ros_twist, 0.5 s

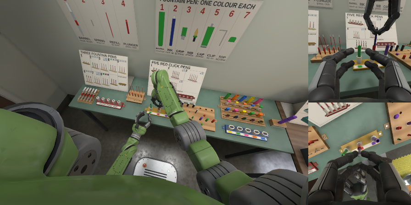R 511 75 139, 0 0 -100, -38 -92 0, 4, tips 18 -10 146, 18 10 146, -18 7 145, -18 -6 145. L 431 149 77, 99 -16 -2, -16 -99 0, 26, tips 18 21 147, 18 -21 147, -18 -21 147, -18 21 147. Base. Camera 98 16 834, 51 11 -85, 22 -98 0

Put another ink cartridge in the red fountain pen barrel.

right_twist: {linear: {x: -0.004, y: 0.002, z: -0.047}, angular: {x: 0.00, y: 0.00, z: 0.00}}
right_gripper: {position: 0.000}
right_thumb: {thumb_x: 0.000, thumb_y: 0.000, thumb_z: 0.000}
right_index: {index_x: 0.000, index_y: 0.000, index_z: 0.000}
right_middle: {middle_x: 0.000, middle_y: 0.000, middle_z: 0.000}
right_ring: {ring_x: 0.000, ring_y: 0.000, ring_z: 0.000}
left_twist: {linear: {x: 0.000, y: 0.000, z: 0.000}, angular: {x: 0.00, y: 0.00, z: 0.00}}
left_gripper: {position: 0.026}
left_thumb: {thumb_x: 0.000, thumb_y: 0.000, thumb_z: 0.000}
left_index: {index_x: 0.000, index_y: 0.000, index_z: 0.000}
left_middle: {middle_x: 0.000, middle_y: 0.000, middle_z: 0.000}
left_ring: {ring_x: 0.000, ring_y: 0.000, ring_z: 0.000}
cmd_vel: {linear: {x: 0.000, y: 0.000}, angular: {z: 0.000}}
